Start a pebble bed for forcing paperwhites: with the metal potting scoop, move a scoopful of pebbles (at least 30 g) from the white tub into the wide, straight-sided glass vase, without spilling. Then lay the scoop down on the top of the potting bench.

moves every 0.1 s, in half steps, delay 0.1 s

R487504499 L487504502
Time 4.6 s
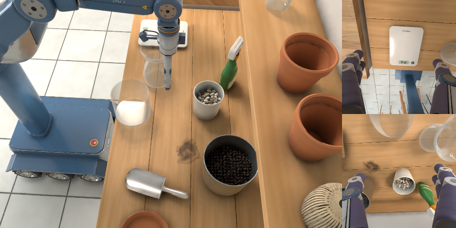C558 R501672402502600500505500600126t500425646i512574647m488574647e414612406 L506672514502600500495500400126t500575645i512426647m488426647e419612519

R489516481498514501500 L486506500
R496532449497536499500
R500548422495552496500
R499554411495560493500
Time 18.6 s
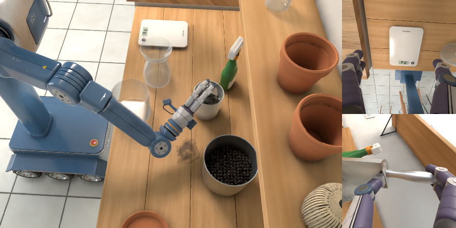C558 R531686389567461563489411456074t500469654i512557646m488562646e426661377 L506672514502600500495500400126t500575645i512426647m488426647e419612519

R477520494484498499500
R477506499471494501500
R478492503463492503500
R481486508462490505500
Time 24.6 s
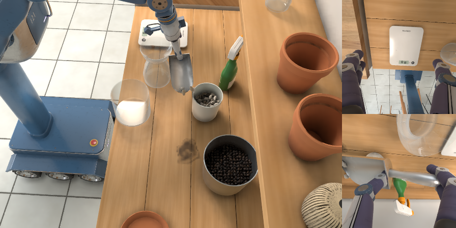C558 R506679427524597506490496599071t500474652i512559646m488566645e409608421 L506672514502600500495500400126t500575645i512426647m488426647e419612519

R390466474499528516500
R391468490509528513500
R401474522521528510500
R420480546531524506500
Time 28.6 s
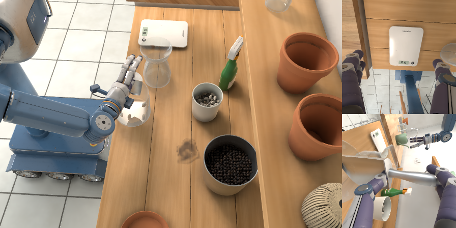C558 R472675398530518594520403513071t500474652i512559646m488566645e380624345 L506672515502600500495500400126t500575645i512426647m488426647e419612519

R494430487504500499500
R527436486504506492500
R563446483503514486500
R593466487501516484500
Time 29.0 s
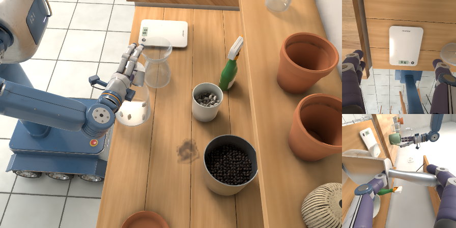C558 R477661395533514593516402509071t500474652i512559646m488566645e378620347 L506671514502600500495500400126t500575645i512426647m488426647e419612519

R605484490504518485500
R609498495504520485500
R608508501504522485500
R607516506507522485500
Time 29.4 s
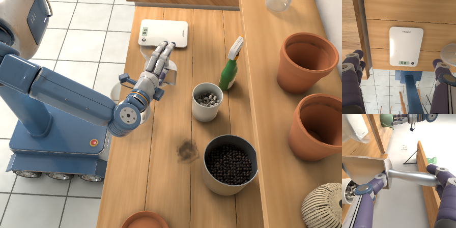C558 R502658393546508589506400506071t500474652i512559646m488566645e396618359 L506672514502600500495500400126t500575645i512426647m488426647e419612519

R606522512509520484500
R598532515507520485500
R582538516508520487500
R546526510
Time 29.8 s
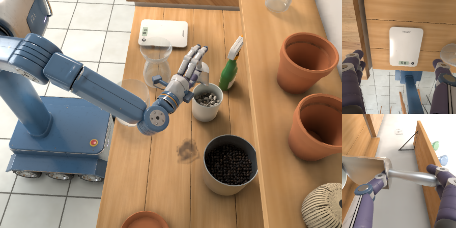C558 R525664396557499582496400501071t500474652i512559646m488566645e414630371 L507672514502600500495500400126t500575645i512426647m488426647e419612519

R507508503502506496500
hold
hold
hold
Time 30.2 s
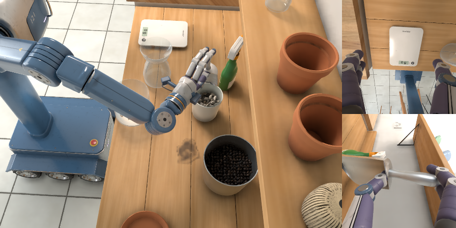C558 R529666397560495580493400500071t500474652i512559646m488566645e419636374 L506672514502600500495500400126t500575645i512426647m488426647e419612519

R494500499
R493514493507504500500
R488540486518504497500
R484558480523506494500
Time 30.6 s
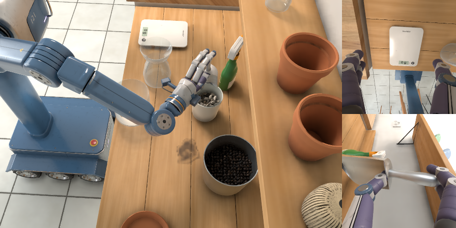C558 R530668396561492579493400496071t500474652i512559646m488566645e419637374 L506672515502600500495500400126t500575645i512426647m488426647e419612519

R485560479524508493500
R485558479523510494500
R483554483521510495500
R482546488518508495500
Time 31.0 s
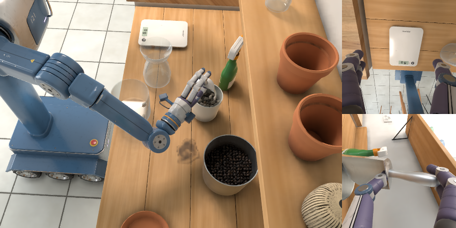C558 R528681391564476573487403479071t500474652i512559646m488566645e423648373 L506672514502600500495500400126t500575645i512426647m488426647e419612519

R484542491515506494500
R484534491505504497500
R482522488493500500500
R484508487482494505500
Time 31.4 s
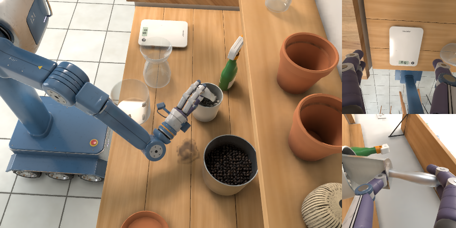C558 R526689389565468568483406472071t500474652i512559646m488566645e424657374 L506672514502600500495500400126t500575645i512426647m488426647e419612519

R487496492470490509500
R489488498464488511500
R491482504462488512500
R492482513459488511500
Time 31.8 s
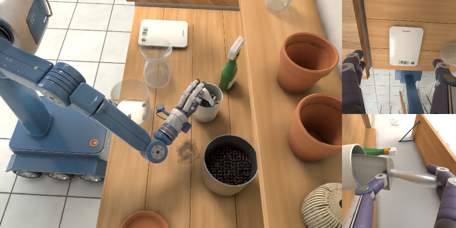C558 R525689388561484578489401489071t500475652i512559646m488566645e423655371 L506672514502600500495500400126t500575645i512426647m488426647e419612519

R493482522459490511500
R496486529459490511500
R495488535461490510500
R496492539461492510500
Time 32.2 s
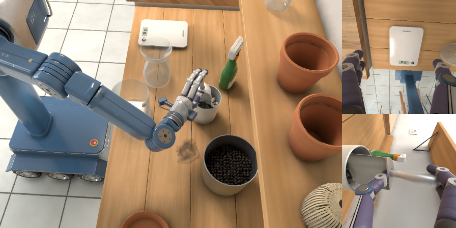C558 R527686394554510584494401516071t500474652i512559646m488566645e422647372 L506672515502600500495500400126t500575645i512426647m488426647e419612519

R495496545461492510500
R494498551461492510500
R492504552461492510500
R489508551461492510500
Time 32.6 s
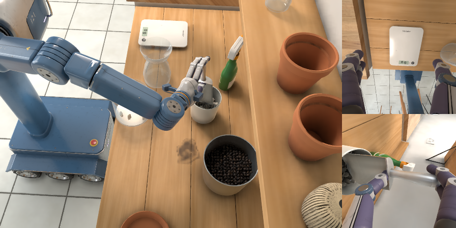C558 R529684403547536581497409542071t500474652i512559646m488566645e422639378 L506672514502600500495500400126t500575645i512426647m488426647e419612519

R487512551462492509500
R484516550462492509500
R481518550462492509500
R479522546462492509500
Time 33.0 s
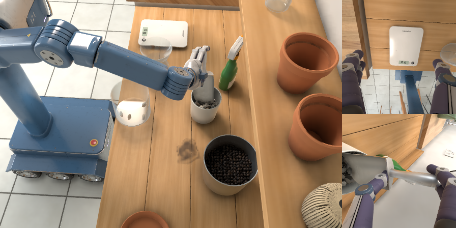C558 R530685413541559569497425566071t500474652i512559646m488566645e423633388 L506672514502600500495500400126t500575645i512426647m488426647e419612519

R476524543461492507500
R474526543463492506500
R473528541463492506500
R470528538463492506500
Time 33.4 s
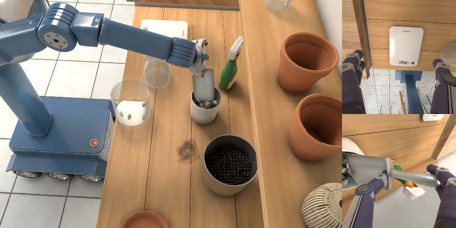C558 R530688421536578552493447584071t500474652i512559646m488566645e424629398 L506672514502600500495500400126t500575645i512426647m488426647e419612519

R470528538463492506500
R469526536465492505500
R466522536463492503500
R464516532462492502500
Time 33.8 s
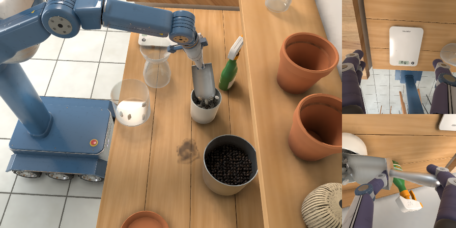C558 R529690428533589530488472595071t500474652i512559646m488566645e424627409 L506672514502600500495500400126t500575645i512426647m488426647e419612519

R465510530462492502500
R468510527462492502500
R468514524462492502500
R468522520462492502500
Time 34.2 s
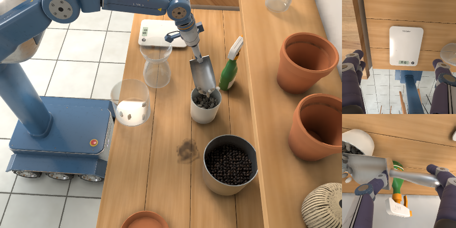C558 R526690434534594506482500598071t500474652i512559646m488566645e422625421 L506672514502600500495500400126t500575645i512426647m488426647e419612519

R468530520461490503500
R470528513471492503500
hold
hold
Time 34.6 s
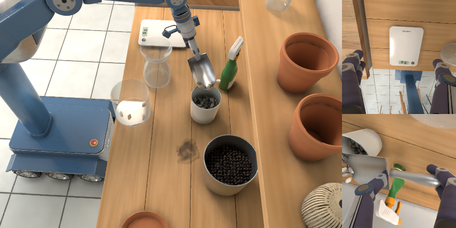C558 R524693438535593486477523595071t500474652i512559646m488566645e420627431 L506672515502600500495500400126t500575645i512426647m488426647e419612519

hold
hold
R480508499
hold
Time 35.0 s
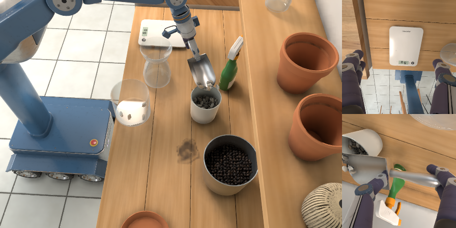C558 R524693437535593486477523595071t500474652i512559646m488566645e420627431 L506672514502600500495500400126t500575645i512426647m488426647e419612519

R479508498
hold
R481508496498498501500
hold
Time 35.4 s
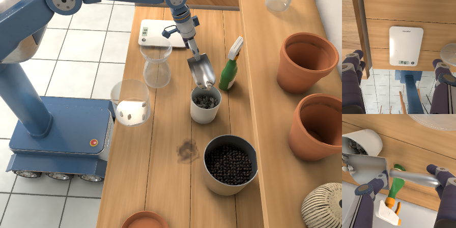C558 R524693437535593486477523595071t500474652i512559646m488566645e420627431 L506672514502600500495500400126t500575645i512426647m488426647e419612519

hold
hold
hold
hold
hold
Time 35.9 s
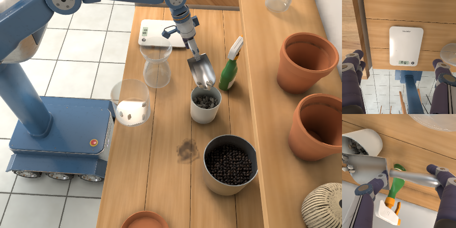C558 R524693437535593486477523594071t500474652i512559646m488566645e420626431 L506672514502600500495500400126t500575645i512426647m488426647e419612519

hold
hold
hold
hold
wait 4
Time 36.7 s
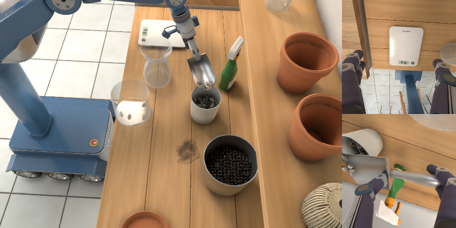C558 R524693437535593486477523594071t500474652i512559646m488566645e420626431 L506672514502600500495500400126t500575645i512426647m488426647e419612519

hold
hold
hold
hold
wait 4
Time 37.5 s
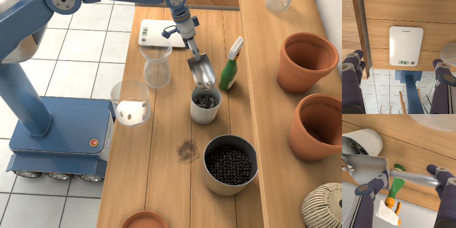C558 R524693437535593486477523594071t500474652i512559646m488566645e420626431 L506672514502600500495500400126t500575645i512426647m488426647e419612519

hold
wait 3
R481506496
R477500494492494506500
R470494489484488509500
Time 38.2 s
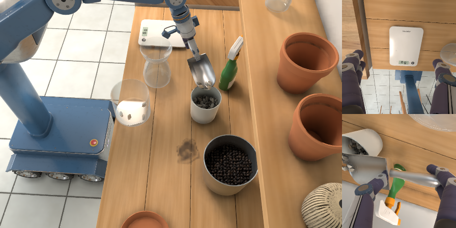C558 R524693437535593486477523594071t500474652i512559646m488566645e420626431 L506672514502600500495500400126t500575645i512426647m488426647e419612519

R466488482481488511500
R462484473478492513500
R457484462480502514500
R452484453488512514500
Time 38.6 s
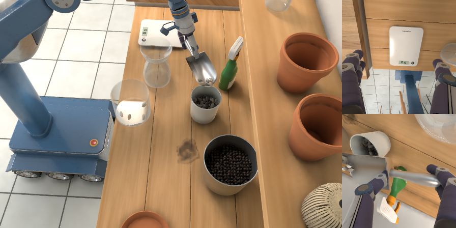C558 R521688434531592476468534589071t500474652i512559646m488566645e419625432 L506672514502600500495500400126t500575645i512426647m488426647e419612519

R450482449494524512500
R446480450494532509500
R441484458497536509500
R439484465498540508500
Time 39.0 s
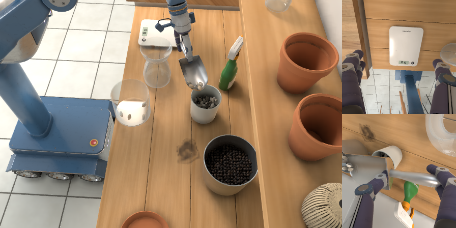C558 R515681424522592467480537591071t500474652i512559646m488566645e418622430 L506672514502600500495500400126t500575645i512426647m488426647e419612519

R438490475498540508500
R439498482500540510500
R439502486502540510500
R438506492502540510500
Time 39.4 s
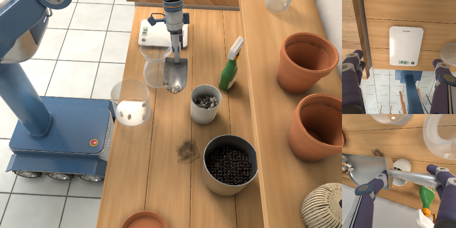C558 R506676419508593463507536593071t500474652i512559646m488566645e416619428 L506672514502600500495500400126t500575645i512426647m488426647e419612519

R439510496504540509500
R441514502506542508500
R444514510510540508500
R448510519513538505500
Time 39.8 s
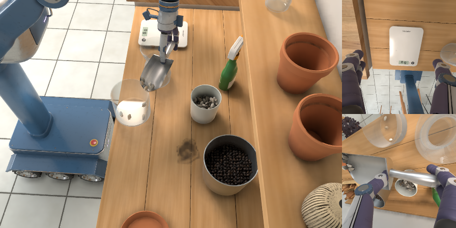C558 R497676419494594467534533588071t500474652i512559646m488566645e415618427 L506672514502600500495500400126t500575645i512426647m488426647e419612519

R456506528522534500500
R460504533528530495500
R468500524535518488500
R478494513540506480500
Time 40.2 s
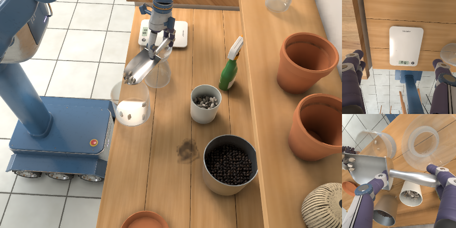C558 R490677425488598485557519580071t500474652i512559646m488566645e411612426 L506672514502600500495500400126t500575645i512426647m488426647e419612519

R482488498544496472500
R480490485545490471500
R473492475549486473500
R467496467552484476500
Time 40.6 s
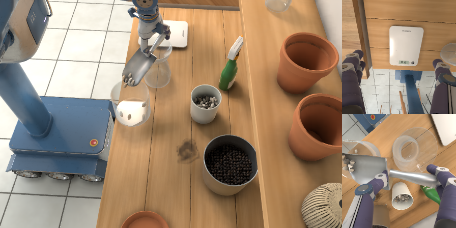C558 R487676426507598517557483581071t500474652i512559646m488566645e399599417 L506672515502600500495500400126t500575645i512426647m488426647e419612519

R465498456556486476500
R463502447558486479500
R464504437561488479500
R468506432561490479500
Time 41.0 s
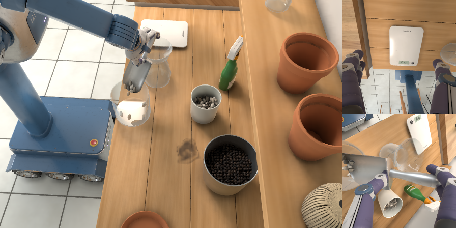C558 R480676418519580557541441570071t500474652i512559646m488566645e390596389 L506672515502600500495500400126t500575645i512426647m488426647e419612519

R465512425563494478500
R463514419563500478500
R458518412564504477500
R457516413562508477500
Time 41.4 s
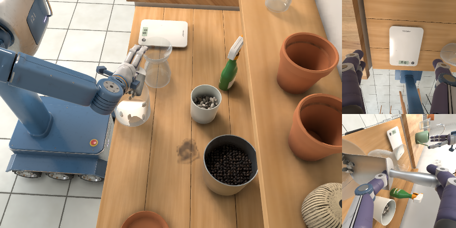C558 R474678404526541588525410535071t500474652i512559646m488565645e383614355 L506672515502600500495500400126t500575645i512426647m488426647e419612519

R451514415562514477500
R446508423561516475500
R439502430559520473500
R438496439558524472500
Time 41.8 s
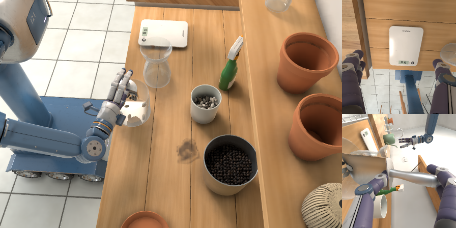C558 R466680387536492593507401488071t500474652i512559646m488565645e373640335 L506672514502600500495500400126t500575645i512426647m488426647e419612519

R434490444558526472500
R435488448554528477500
R453488467532518487500
R476488490506504498500
